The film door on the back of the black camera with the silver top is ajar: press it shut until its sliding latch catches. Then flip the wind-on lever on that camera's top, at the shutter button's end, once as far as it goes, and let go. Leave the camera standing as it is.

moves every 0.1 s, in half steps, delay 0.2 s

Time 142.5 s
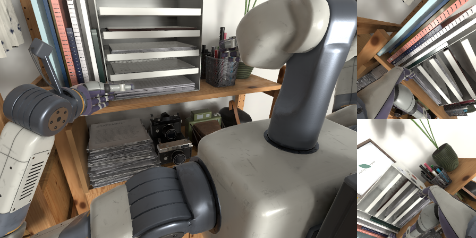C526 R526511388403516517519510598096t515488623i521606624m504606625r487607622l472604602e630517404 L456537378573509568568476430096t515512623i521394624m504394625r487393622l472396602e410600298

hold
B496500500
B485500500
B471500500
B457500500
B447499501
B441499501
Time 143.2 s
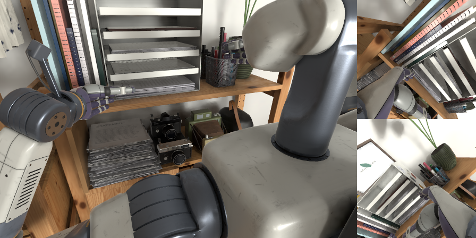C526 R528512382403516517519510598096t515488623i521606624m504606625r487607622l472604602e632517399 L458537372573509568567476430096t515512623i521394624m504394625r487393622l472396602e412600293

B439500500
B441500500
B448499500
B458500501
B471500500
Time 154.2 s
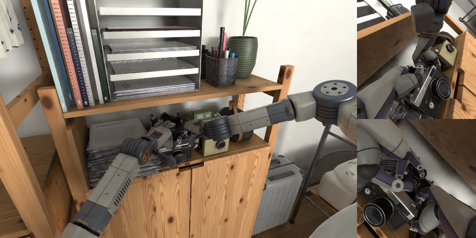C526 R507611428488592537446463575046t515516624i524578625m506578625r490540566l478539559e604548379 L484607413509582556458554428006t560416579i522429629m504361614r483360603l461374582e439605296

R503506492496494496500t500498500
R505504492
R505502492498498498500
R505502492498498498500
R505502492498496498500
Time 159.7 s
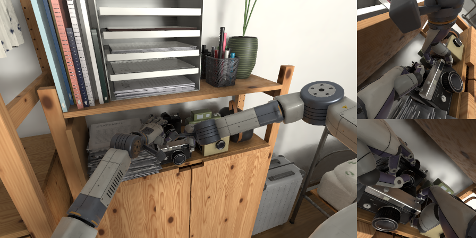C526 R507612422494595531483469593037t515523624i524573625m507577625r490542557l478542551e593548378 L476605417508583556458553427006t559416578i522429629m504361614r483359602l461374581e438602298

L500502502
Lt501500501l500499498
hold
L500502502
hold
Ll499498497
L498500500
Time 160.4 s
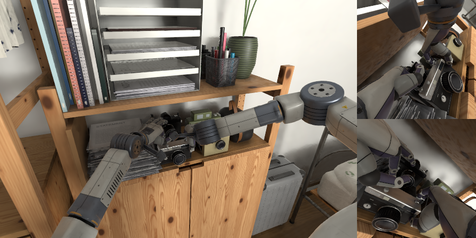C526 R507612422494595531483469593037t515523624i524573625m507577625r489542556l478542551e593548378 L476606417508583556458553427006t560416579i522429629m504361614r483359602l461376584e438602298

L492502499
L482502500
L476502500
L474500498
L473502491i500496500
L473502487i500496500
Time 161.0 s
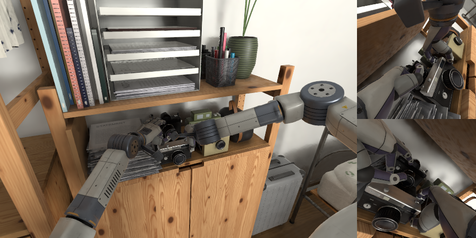C526 R507612422494595531483469593037t515523624i524573625m507577625r489542556l478542551e593548378 L473606417508583556458553427006t560416579i522428629m504361614r483359602l461375583e437601297

L477502484i500496500
L482502480i500496500
L486502481i500496500
L492502481i501496500
L496502484i501496500
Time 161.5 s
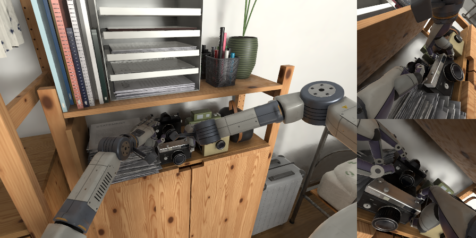C526 R507612422494595531483469593037t515523624i524573625m507577625r489542556l478542551e593548378 L468606413508583556458554427008t560416579i522426629m504361614r483359602l461375583e435601293

L500502484
L501500486i500497500
L501500488i500497500
Li500497500
Li500497500
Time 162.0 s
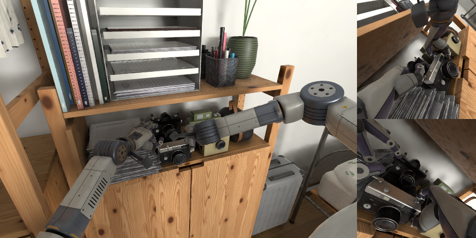C526 R507612422494595531483469593037t515523624i524573625m507577625r489542556l478542551e593548378 L467606409508583556458554427010t560416579i523421629m504361614r483359602l460375582e433601289

hold
Li501497500
Li501497500
Li501497500
Li500498500
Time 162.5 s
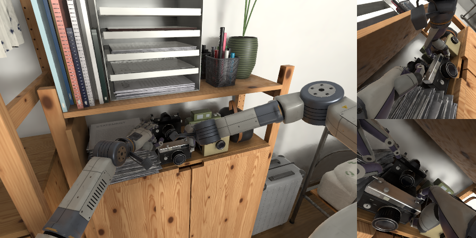C526 R507612422494595531483469593037t515523624i524573625m507577625r489542556l478542551e593548378 L467606408508583556458553427013t560416579i522415629m504361614r483359602l460375582e432601288

Li500497500
Li500498500
Li500498500
L498502500i500498500
hold
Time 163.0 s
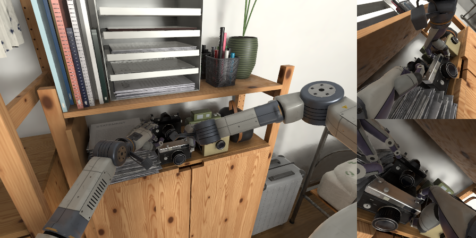C526 R507612422494595531483469593037t515523624i524573625m507577625r489542556l478542551e593548378 L467606408508583556458554427016t560416579i523409628m504361614r483359602l460375582e432601288

hold
R500500502500500500500 Li500498500
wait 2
R500502500i499492499m499489498r500501500
Rt501512497i500494499m499493498 L500498500
Rt500503500i500499500m500498500r500500499 L502488500
Rt500498500i500501500m500501500r500499500 L502478502
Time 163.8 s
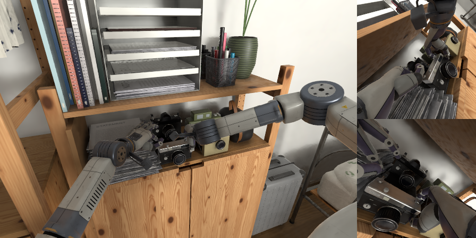C526 R507612422494595531483469593037t515523624i524573625m506576625r490542556l478542551e594548378 L467606408508583556458553427017t560416579i523407628m504361614r483359602l460375582e432601288

Rt500496500i500503500m500504500 L502472502
R500498502t500492500i500506500m500507500r500499501l500500501 L502470500
R500484502t500489500i500509500m500510500r500499502l501497503 L502470496l500499499
R498468502t501492500i500507500m500506500r500499506l500499504 L503468490
R500454502m500501500r500499505l501498504 L506476478
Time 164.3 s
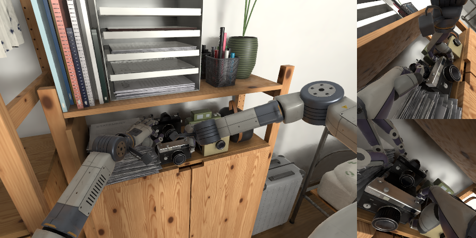C526 R507612422494595531483469593045t514518624i524576625m506580625r490542556l478542551e594548378 L467601408508583556458553427017t560416579i523407628m504361614r483359602l460374582e432599289

R500450502m500498500l501500505 L507482467
R500448502r500500502 L510488455l500500501
R504450496r500500502l500500504 L511490445
R513454485m500499500r500500502l500500502 L512492439
R527460470r500500502 L512494437l500499498
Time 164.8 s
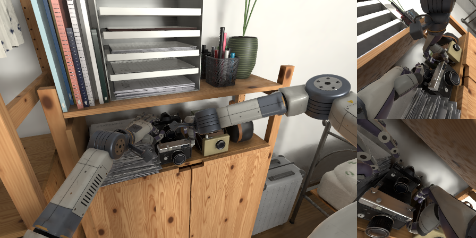C526 R507602423494595531483469593058t515510624i524583625m506584625r490540562l479539557e595543377 L469595402508583556458553427017t560416579i523407628m504361614r483359602l460374581e429597285

R541472452r500500502 L514492437
R552482437r500500502 L514494437
R559486429 L514494439
R561488427 L511494443
R555488433 L511494451
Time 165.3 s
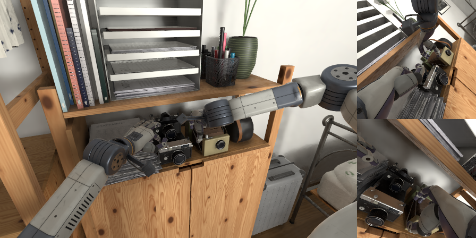C526 R514593414494595531483468593058t515510624i524583625m506583625r490540565l479539559e603536376 L472593386508583556458554427017t560416579i523407628m504361614r483359602l461376584e425595272

R548490440 L508496461
R536492455 L505498472
R525496470 L504498482
R511498487
R504500496
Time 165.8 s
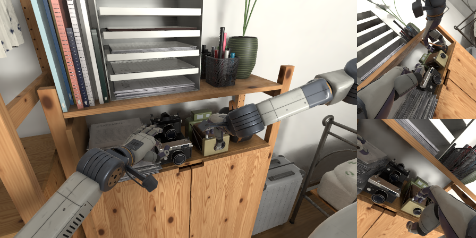C526 R527590398494595531483468593058t515510624i524583625m506583625r490540566l479539559e614532375 L474592375508583556458554427017t560416579i523407628m504361614r483359602l461376584e423591262

L500502500
hold
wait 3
R500500498 L498498500
hold
hold
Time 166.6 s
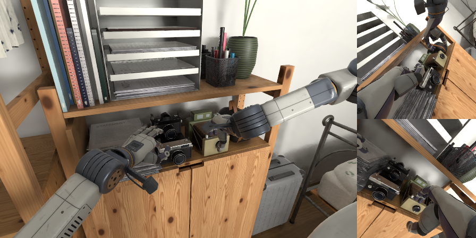C526 R529590397494595531483469593058t515510624i524583625m506583625r490540566l479539559e615531374 L474592374508583556458553427017t560416579i523407628m504361614r483359602l461376584e422590261

hold
hold
hold
hold
hold
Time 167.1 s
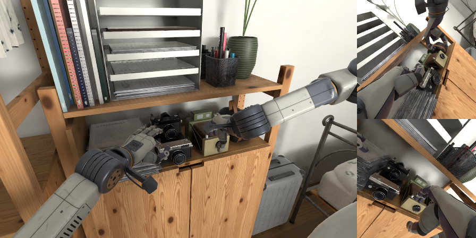C526 R529590396494595531483469593058t515510624i524583625m506583625r490540566l479539559e615531374 L474592374508583556458553427017t560416579i523407628m504361614r483359602l461376584e422590261

hold
hold
hold
hold
hold
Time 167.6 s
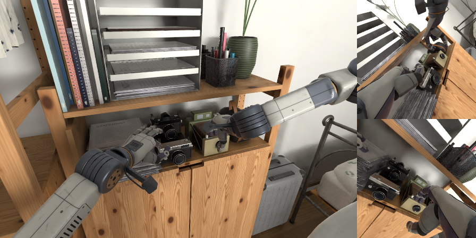C526 R529590396494595531483469593058t515510624i524583625m506583625r490540566l479539559e615531374 L474592374508583556458553427017t560416579i523407628m504361614r483359602l461375584e422590261

done
